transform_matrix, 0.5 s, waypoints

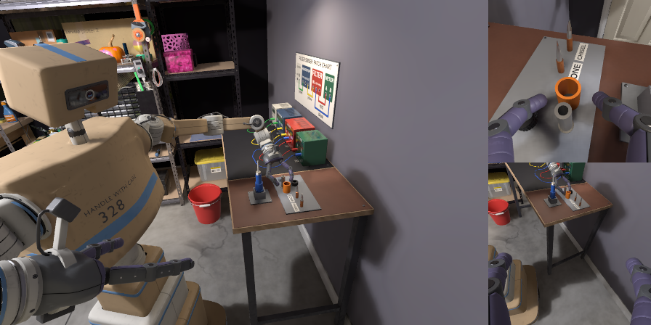R 347 -255 1177, 26 80 -55, 97 -24 11, 126, tips 0 -74 146, 0 74 147. L 516 420 881, 47 -66 -59, -81 -58 1, 51, tips 0 34 146, 0 -34 147. Base. Camera 565 -479 1468, -21 85 -48, 98 20 -7
right matrix: 0.039 0.965 0.259 0.347 0.556 -0.236 0.797 -0.255 0.830 0.113 -0.546 1.177; gripper: 0.126; thumb: 0.000 -0.074 0.146; index: 0.000 0.074 0.147
left matrix: 0.349 -0.814 0.465 0.516 -0.476 -0.581 -0.660 0.420 0.807 0.009 -0.590 0.881; gripper: 0.051; thumb: 0.000 0.034 0.146; index: 0.000 -0.034 0.147
base: 0.000 0.000 0.000

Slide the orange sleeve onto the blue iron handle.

right matrix: 0.039 0.965 0.260 0.347 0.556 -0.237 0.797 -0.256 0.830 0.113 -0.545 1.177
left matrix: 0.349 -0.812 0.468 0.525 -0.471 -0.584 -0.661 0.408 0.810 0.010 -0.586 0.870; gripper: 0.037; thumb: 0.000 0.029 0.145; index: 0.000 -0.027 0.146
base: 0.000 -0.001 0.000
